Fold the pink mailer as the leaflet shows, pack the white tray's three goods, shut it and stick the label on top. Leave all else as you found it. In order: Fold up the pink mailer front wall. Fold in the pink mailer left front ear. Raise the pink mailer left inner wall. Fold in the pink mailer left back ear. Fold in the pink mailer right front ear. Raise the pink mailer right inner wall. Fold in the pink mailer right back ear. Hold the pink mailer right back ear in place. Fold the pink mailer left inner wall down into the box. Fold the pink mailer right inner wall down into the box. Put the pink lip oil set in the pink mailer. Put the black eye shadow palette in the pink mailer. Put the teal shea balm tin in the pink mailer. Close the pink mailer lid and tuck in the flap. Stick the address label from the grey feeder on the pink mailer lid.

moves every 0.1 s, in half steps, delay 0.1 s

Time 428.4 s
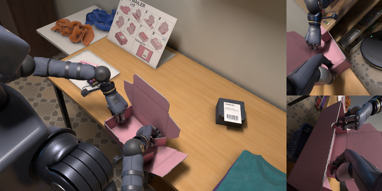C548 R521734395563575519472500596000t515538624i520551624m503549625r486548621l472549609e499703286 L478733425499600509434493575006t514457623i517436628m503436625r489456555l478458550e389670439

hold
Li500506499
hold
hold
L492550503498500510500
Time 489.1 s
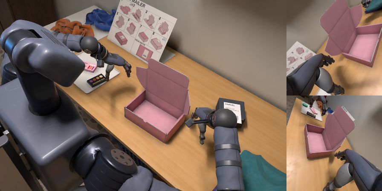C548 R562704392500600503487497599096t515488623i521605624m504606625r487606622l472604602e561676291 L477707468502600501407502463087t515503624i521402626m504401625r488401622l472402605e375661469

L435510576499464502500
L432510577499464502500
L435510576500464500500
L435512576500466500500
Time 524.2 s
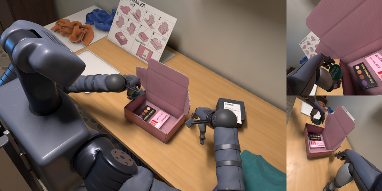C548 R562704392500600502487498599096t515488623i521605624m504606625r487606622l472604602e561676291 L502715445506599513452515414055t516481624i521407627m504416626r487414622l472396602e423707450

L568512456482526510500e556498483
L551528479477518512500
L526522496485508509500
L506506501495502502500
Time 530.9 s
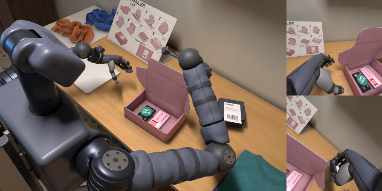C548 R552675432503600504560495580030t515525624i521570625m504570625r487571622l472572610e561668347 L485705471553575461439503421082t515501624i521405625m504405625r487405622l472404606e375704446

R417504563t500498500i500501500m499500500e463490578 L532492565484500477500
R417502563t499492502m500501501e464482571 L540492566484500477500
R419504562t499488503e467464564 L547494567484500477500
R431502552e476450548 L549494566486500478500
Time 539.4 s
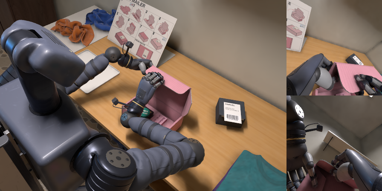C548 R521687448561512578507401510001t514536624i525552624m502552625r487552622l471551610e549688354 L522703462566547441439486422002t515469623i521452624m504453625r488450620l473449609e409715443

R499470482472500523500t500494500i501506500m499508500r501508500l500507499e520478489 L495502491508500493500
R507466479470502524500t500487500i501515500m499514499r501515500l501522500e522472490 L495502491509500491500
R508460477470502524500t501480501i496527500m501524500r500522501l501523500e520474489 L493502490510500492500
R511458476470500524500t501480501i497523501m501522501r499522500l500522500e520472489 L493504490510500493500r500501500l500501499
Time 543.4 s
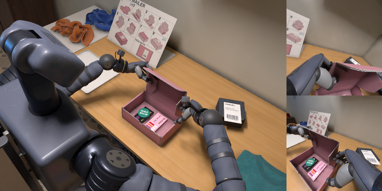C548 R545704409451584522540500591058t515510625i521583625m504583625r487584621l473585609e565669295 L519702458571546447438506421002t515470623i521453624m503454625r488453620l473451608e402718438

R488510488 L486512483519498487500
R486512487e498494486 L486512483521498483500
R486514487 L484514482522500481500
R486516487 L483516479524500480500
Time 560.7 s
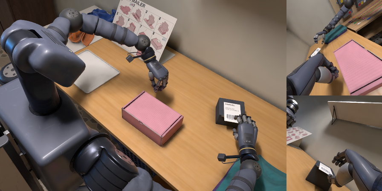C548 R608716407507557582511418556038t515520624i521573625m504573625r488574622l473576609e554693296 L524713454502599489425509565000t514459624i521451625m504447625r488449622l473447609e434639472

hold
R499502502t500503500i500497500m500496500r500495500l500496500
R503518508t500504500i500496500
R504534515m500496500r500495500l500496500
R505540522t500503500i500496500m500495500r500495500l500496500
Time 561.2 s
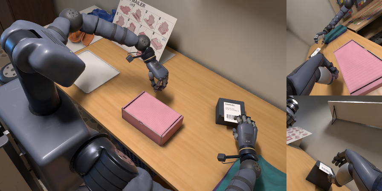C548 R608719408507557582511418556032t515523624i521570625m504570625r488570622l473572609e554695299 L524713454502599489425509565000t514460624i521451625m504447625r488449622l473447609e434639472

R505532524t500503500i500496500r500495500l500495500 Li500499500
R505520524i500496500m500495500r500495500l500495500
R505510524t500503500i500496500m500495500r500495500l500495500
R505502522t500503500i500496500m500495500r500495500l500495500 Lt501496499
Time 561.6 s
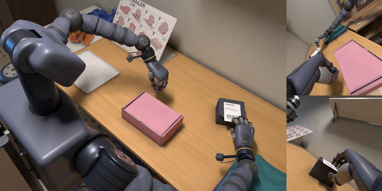C548 R609725413507557582511418556025t515526624i521566625m504565625r488564622l473567609e554697305 L524713454502599489425509565000t514460624i521451625m504447625r488449622l473447609e434639472

R504500520i500496500m500495500r500494500l500495500
R504500520t500503500i500496500m500495500r500494500l500495500
R503500517t500503500i500496500m500495500r500494500l500495500 Lt501496498i501499500
Rt500504500i500496500m500495500r500494500l500495500
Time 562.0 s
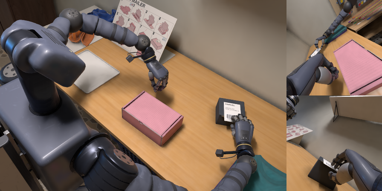C548 R610725418507557582511418556017t515529624i521561625m504559625r488558622l473561609e554697311 L524713454502599489425509565000t514460624i521451625m504447625r488449622l473447609e434639472

Rt499504500i500496500m500495500r500495500l500495500
Rt499504500i500496500m500501500l500495500
Rt500504500i500495500m500501499r500500499
Rt500504500i500495500r500500499
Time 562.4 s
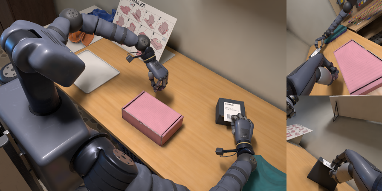C548 R610725419507557582511418556007t515534624i521556625m504556626r488553623l473555610e554697312 L524713454502599489425509565000t514460624i522451625m504447625r488449622l473447609e434639472

Rt500504500i500495500 Li500498500
Rt500504501i500499500
Rt500505500i500500499
Rt501505498i500495498m500499500r500499499l500498500
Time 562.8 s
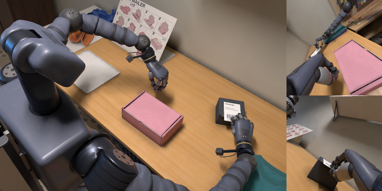C548 R610725419507557582511418556003t515537625i521554626m504556625r488554622l473553609e554697312 L524713454502599489425509565000t514460623i522451625m504447625r488449622l473447609e434639472

Rt501511495i499490496m500498499r500498499
Rt502515494i499488496m500496499r500497499
hold
R500502500i499489496l500499500 Lt500496499
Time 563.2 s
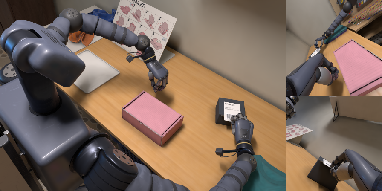C548 R610725419507557582511418556000t515539624i521553626m504556625r487553622l473552609e554697312 L524713454502599489425509565000t514460623i522451625m504447625r488449622l473447609e434639472

Rm500496498r501497499
hold
Lt501496499
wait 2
R500496500
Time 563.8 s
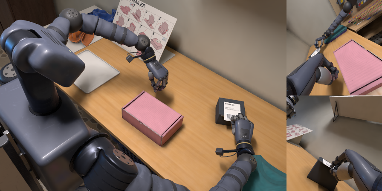C548 R610725419507557582510418556000t515539624i521552626m504555625r488553622l473551609e554697312 L524713454502599489425509565000t513460624i522451625m504447625r488449622l473447609e434639472

R501484503
R502472505
R501460507t501514495i499489496l500499500
R502448510
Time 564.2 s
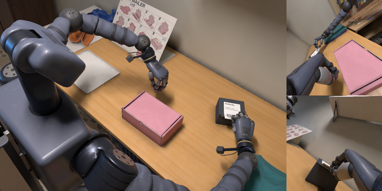C548 R610722419507557582511418556000t515541623i521552626m504553624r488552622l473551609e555695311 L524713454502599489425509565000t513460624i522451625m504447625r488449622l473447609e434639472

R502438514i499488495
R502430516
R494428517500502500500
R462442511500506500500m501496498
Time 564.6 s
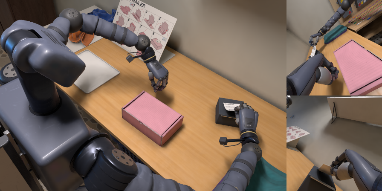C548 R611707423507557582511418557000t515542623i521551625m504555624r488551621l473550609e559688308 L524713454502599489425509565000t513460624i522451625m504447625r488449622l473447609e434639472

R425464506500512500500
R402484500500516500500
R393492498502516501500
R393498500502516501500
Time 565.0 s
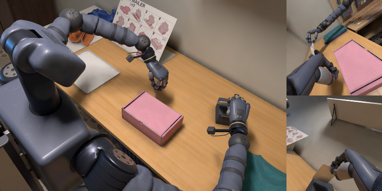C548 R597700424514558581515418556000t515542623i521551625m504555624r488551621l473550609e557689299 L524713454502599489425509565000t513460624i522451625m504447625r488449622l473447609e434639472

R394498503501516498500
R393498500501518498500e459546488
R393498500500518500500e460546497
R393498498500516500500e455550506
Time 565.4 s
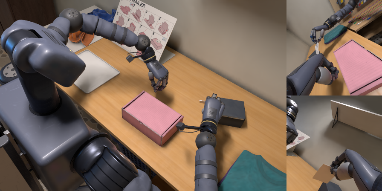C548 R574700423524557578522418553000t515542623i521551625m504555624r488551621l473550609e548700294 L524713454502599489425509565000t513460624i522451625m504447625r488449622l473447609e434639472

R394498501500516500500e449556516
R394500501500518500500e443558525 L500500500
R394500501500518500500
R393498498500516500500
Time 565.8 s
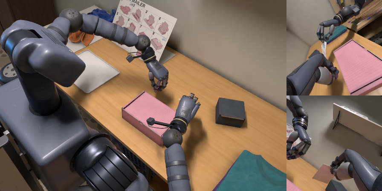C548 R551700423534557575529418549000t515542623i521551625m504555624r488551621l473550609e537711297 L524713454502599489425509565000t513460624i522451625m504447625r488449622l473447609e434639472

R393498498500516500500
R394500501500516500500e407554546
R403500502500516500500e409542542
R440500502500510500500
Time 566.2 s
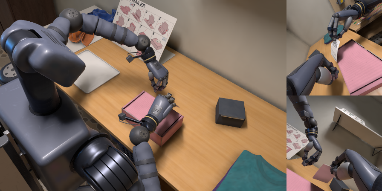C548 R526699422545557569536418545000t515542623i521551625m504555624r488551621l473550609e513726308 L524713454502599489425509565000t513460624i522451625m504447625r488449622l473447609e434639472

R478500499
hold
hold
hold
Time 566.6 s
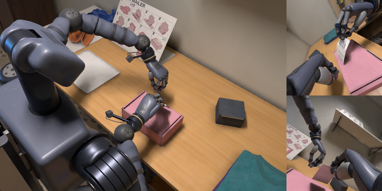C548 R521699422547557568537418543000t515542623i521551625m504555624r488551621l473550609e511727309 L524713454502599489425509565000t513460624i522451625m504447625r488449622l473447609e434639472

hold
R501508503 L497500483
R500516504 L493500466
R501520503 L492500459
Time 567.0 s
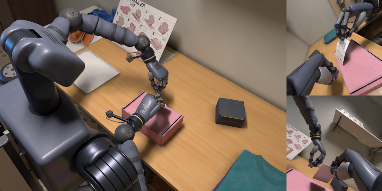C548 R521700423547557568537418544000t515542623i521551625m504555624r488551621l473550609e510727308 L523713451502599489425509565000t513460624i522451625m504447625r488449622l473447609e433637472

R499518502 L491502461
R497518501 L494504464
R496516498 L496504465
R493518490 L496506465
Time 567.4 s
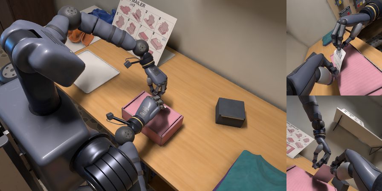C548 R521704423547557568537418544000t515542623i521551625m504555624r488551621l473550609e509727306 L522714443502599489425509565000t513460624i522451625m504447625r488449622l473447609e433635471

R488522483 L495506467
R486526483 L500508471
R487526485 L503512475
R488528488e496498480 L504516477
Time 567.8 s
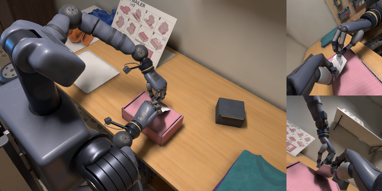C548 R518709420547557568537418543000t515542623i521551625m504555624r488551621l473550609e506727301 L521715436502599489425509565000t513460624i522451625m504447625r488449622l473447609e435634471

R490530489 L505516480
R493530490 L504516482
R494530493 L504516482
R495530496 L506516483
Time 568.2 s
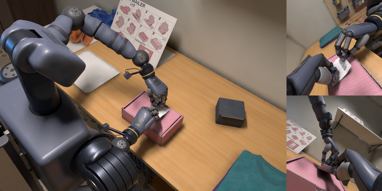C548 R516716418547557568537418543000t515542623i521551625m504555624r488551621l473550609e505727297 L522719432502599489425508565000t513460624i522451625m504447625r488449622l473447609e438636470

R497524497 L506516483
R501514498 L502516490
R500506500 L500516496
L498514499
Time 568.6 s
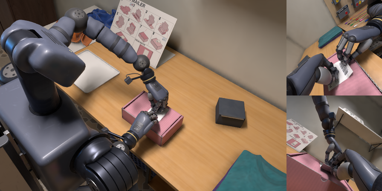C548 R516720417547557568537418543000t515542623i521551625m504554624r488551621l473550609e505727296 L523722429502599489425508565000t513460624i522451625m504447625r488449622l473447609e440637469

L498518499t502490497i500502499m500501500
L498520499t503477490i499509495m500505497
Lt506465482i498516492m501508496
Rt503512496r500497499 Li497516491
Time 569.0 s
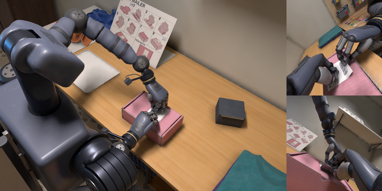C548 R516720417547557568537418543000t515542623i521551625m504554624r488552621l473550609e505727296 L523722429502599489425509565000t513458623i522452625m504449624r488449622l473447609e440637469

Lt506468483
Rt502509497i499491497m500497499r500498499
R501498503t500503499i500497499m500499500r500499500
R503496503t500499500i500501500m500501500r500501500l500501500 Lm500507497
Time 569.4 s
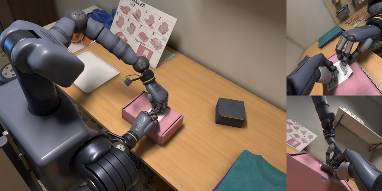C548 R516720417547557568537418543000t515541624i521552626m504554624r488552621l473550609e505727296 L523723429503599489425509565000t513453622i521452624m505449623r488449622l473447609e440637469

R503494503t500498500i500503500m500502500r500503500l500503500
R503494503t500497500i500504500m500504500r500504500l500504500
R501492503t500496500i500505500m500505500r500505500l500505500 Lt507471484
R502492501t501490500i500511500m500508501r500508500l500516500 L497516501
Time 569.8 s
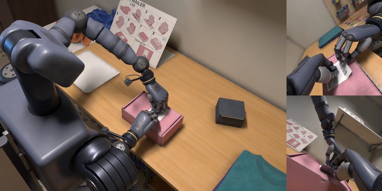C548 R516719417547557568537418544002t514538624i521554626m504556624r488554621l473552609e505727297 L523723429503599489425509565000t512452622i521452624m504449623r488449621l473447609e440637469

Rt501490500r500509500l500513500 Lt506475486i499515493m501506498
Rt502491500m500505501l499509500 Lt507474486i498515493
Rt502495499r500504500l500503500 Lt507471483i498517491m501508497
hold
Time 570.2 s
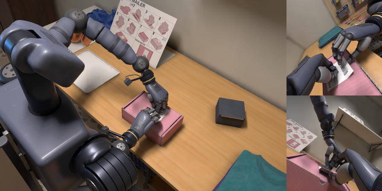C548 R516718417547557568537418543024t514525624i521565626m504564625r488564622l473566610e505727297 L523723429503599489425509565000t512452622i520451625m504448624r488449621l473447609e440637469

R498500499
R492496494t502501500 Li497516492
R485494485t502503500
R477490474t502504500
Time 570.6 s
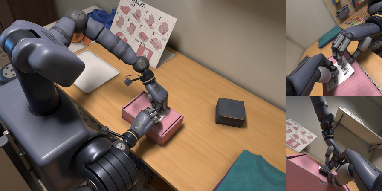C548 R516718417547557568537418543027t515523624i521565626m504565625r488565621l473567610e504727296 L523723429503599489425509565000t513451622i522452624m504449623r488450621l473447609e440637469

R466486463t502505500e489494471
R461482454t499504500 Lt506479489i498513494m500505499
R461482454 Lt504487494i499508497m500503500
R476488471 Lt503496497i501504499m499500501
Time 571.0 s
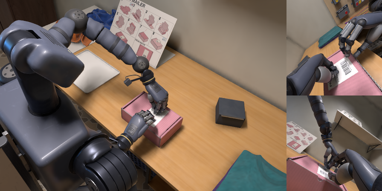C548 R509715409547557568537418543022t516528624i521565626m504565625r488565621l473567610e502726290 L523723429503599489425509565000t512451622i521451625m504448623r488449621l473447609e440638469

Lt503503500i503500500m499498502
Lt502504500i501499500m499497502
Lt501502500
Lt503489495i499505498m500500501
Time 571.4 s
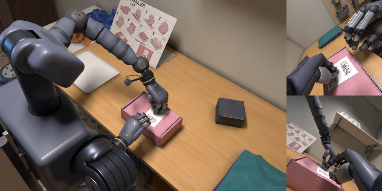C548 R506713405547557568537418543021t515529624i521565626m504565625r488565621l473567610e500725287 L523723429503599489425509565000t513454622i522452625m503449623r488450621l473447609e440638469

Lt505476488i498512494m501504499
Lt506470484i498515492m501506498
R503502503 Li497512493
hold
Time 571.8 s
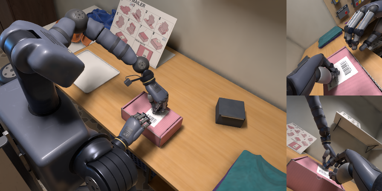C548 R506713406547557568537418543021t515529624i521565626m504565625r488565621l473567610e500725287 L523723429503599489425509565000t513450620i523457623m503449623r488450621l473447609e440638469

Lt507476486i500513493m502507498
hold
Lt508476487i501513493m503509497
R519498493497496501500t500491500i500508500m500509500r500509500l499509500 L501508503
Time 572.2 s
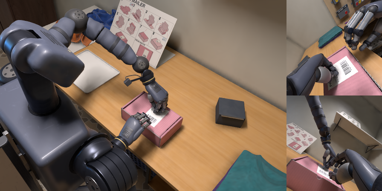C548 R506713406547557568537418543021t515529624i521565626m504565625r488565621l473567610e500725287 L523723429503599490425509565000t512448620i520455623m503447623r488450621l473447609e440637469

R549490478496488500500t500483500i500517500m500515500r500515500l500515500 L504494502499504502500t505483491i500509496m501507499
R573484469493480501500t500476500i500524500m500521500r500522500l499523499e603448447 L512490508499506502500t503491495i501505499m500505500
R579480465493478501500t500473500i500526499m500524500r500526500l499524495e615430444 L523492517t502499498i502500500m499503500
R575480464493480501500t500475499i500525498m500524500r500523501l500519493e610414442 L521504521t501507501i503496501m500500501
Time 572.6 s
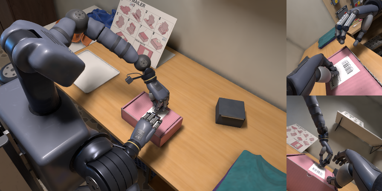C548 R519711400538560570531420552067t515506625i521589626m504586626r487588622l472592608e519715278 L526721431502599489427509567000t513448620i522455624m503447625r488449622l473447609e441638469

R573480465494480499500t500482498m500520499r500516500e601398442 L511518514t500506501i501496502m500499501
R574480467494480499500r500509499e589384444 L504518506t499505501i502496502
R577482466493480501500m500505500r500505499l499506497 L500516504t499505501i502496502
R578484467493480501500t500499500l499506497 L500510504
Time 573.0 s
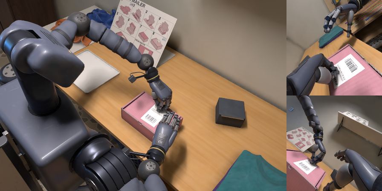C548 R533707393528563572524423559096t515488623i521605624m504606625r487604622l473598605e535697268 L527723432503599489427509567000t513451620i523454624m503448624r488449622l473447609e442641469

R578484467493480501500r500502500 L498498504t498505501m499497503
R559486476494486499500 L483488488i502496502
R526492490 L461482460m499497502
R504498495500498500500 L447486443m500499500
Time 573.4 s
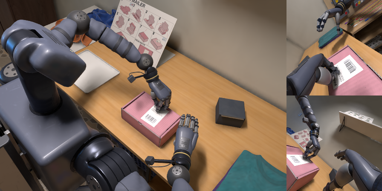C548 R547704388519567572517426565096t515488623i521605624m504606626r487607622l472604602e544672260 L524721429502599489427509567000t511454620i524452625m502445626r488449622l473447609e440636469

L442504439
L455518454t501489495i500504498m501504498
L478526477t504477488i498511495m501508496
R501500503 L494522493t505472484i497514493m501510495
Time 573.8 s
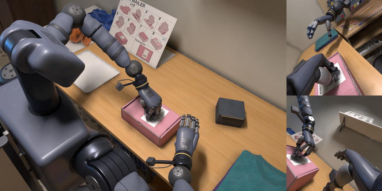C548 R547704387518567572516426565096t515488623i521605624m504606626r487607622l472604602e544672259 L515723419502599489426509567000t512451619i524457623m502446625r488449622l473447609e439632469

L496516498t503481491i499505498m501507497
L497506501t501490496i501499500m502504499
L500488504t501499500i504497501m502502501
L497468507t499508503i501493503m501500501
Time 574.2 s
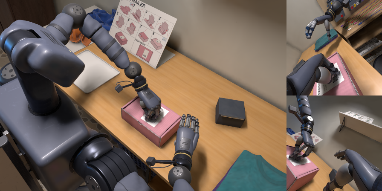C548 R546703387518567572516426565096t515488623i521605624m504606626r487607622l472604602e544672259 L515723419502599490427509567000t513448619i524457623m502446625r488449622l473447609e439632469

L490446513
L486450511t499505502
L490474507
hold
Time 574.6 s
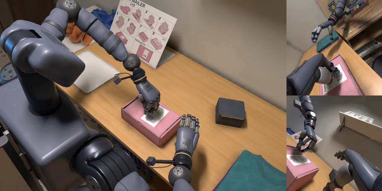C548 R546703387518567572516426565096t515488623i521605624m504606626r487607622l472604602e544672259 L512713421502599489427509567000t512451620i524453625m503446626r488449622l473447609e434625469

L502500501t499504501
Lm501501499
hold
hold
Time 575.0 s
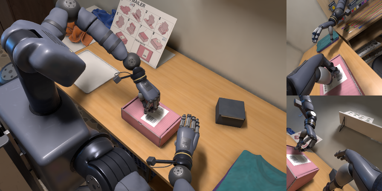C548 R547703387518567572516426565096t515488623i521605624m504606626r487607622l472604602e544672259 L513713421502599489427509567000t512452620i524453625m503446626r488449622l473447609e434625469

R497498497 Lm500501500
L500500500
hold
hold
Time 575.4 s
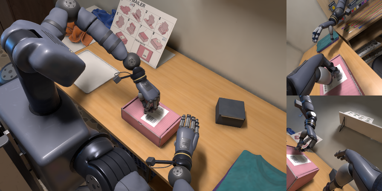C548 R546703387518567572516426565096t515488623i521605624m504606626r487607622l472604602e544671259 L513713421502599489427509567000t512452620i524452625m503446626r488449622l473447609e434625469

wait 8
L483492523t499504502i500497501r500499500l499499500e471506511
L467482549t498518505i502485504m500487503r499486504l496487503e443506518
L460478559t496543505i502461504m498463503r499463504l495466501e435506519
L461478557t500554500i502450499m501451499r499451500l499456495e436504515
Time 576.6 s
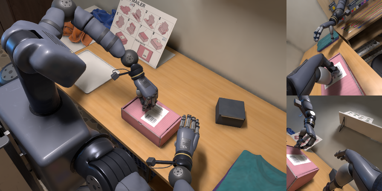C548 R547703387518567572516426565096t515488623i521605624m504606626r487607622l472604602e544671259 L509711426502599489426509567000t511457622i525448626m503444627r487446623l471444610e428626471

L462478555t503542498i499463497r501463498e438502512
L464478556t504524496i498476495m502481496l503484494e441502509
L464478556i496487496m501493498r501491497l502491495e445504506
L463478558t501503499
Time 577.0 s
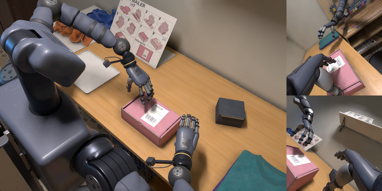C548 R546703387518567572516426565096t515488623i521605624m504606626r487607622l472604602e544671259 L500706440502599489427509567096t513511623i525400626m504395626r487398624l471400605e411627474

L463478558t501501500m500499500
L464478556
L462478555r500499500l500498499
L465480552e458518501
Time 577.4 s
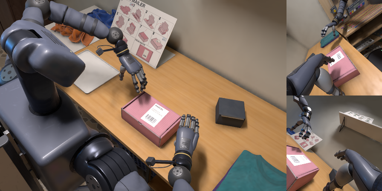C548 R546703387518567572516426565096t515488623i521605624m504606626r487607622l472604602e544671259 L493702451502599489427509567096t514513622i522398626m504393625r487394621l472397603e403628474

L479488532t501500501i500496499e473518501
Li499496499e493508501
L500500500
hold
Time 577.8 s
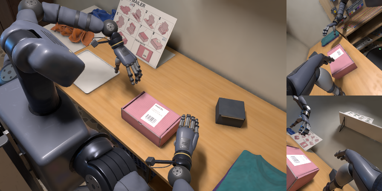C548 R546703387518567572516426565096t515488623i521605624m504606626r487607622l472604602e544671259 L488699458502599489427509567096t514513623i522396625m504394625r487393621l472396602e396631474

hold
hold
hold
hold
